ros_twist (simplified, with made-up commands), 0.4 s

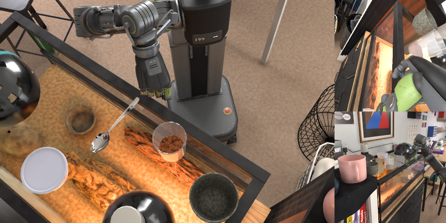R 388 -192 1314, -15 -16 -98, 96 20 -18, 27, tips 18 19 99, 20 76 98, 6 50 71, -12 46 63, -26 44 58. Camera 828 -160 2149, -40 -2 -92, 15 98 -9

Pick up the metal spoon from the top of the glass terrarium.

twist: {linear: {x: 0.063, y: -0.114, z: 0.057}, angular: {x: 0.10, y: -0.09, z: 0.63}}
gripper: {position: 0.020}
thumb: {thumb_x: 0.000, thumb_y: 0.000, thumb_z: 0.001}
index: {index_x: 0.000, index_y: -0.009, index_z: 0.000}
middle: {middle_x: 0.000, middle_y: -0.002, middle_z: 0.000}
ring: {ring_x: 0.000, ring_y: 0.003, ring_z: -0.001}
little: {little_x: 0.000, little_y: -0.001, little_z: -0.002}
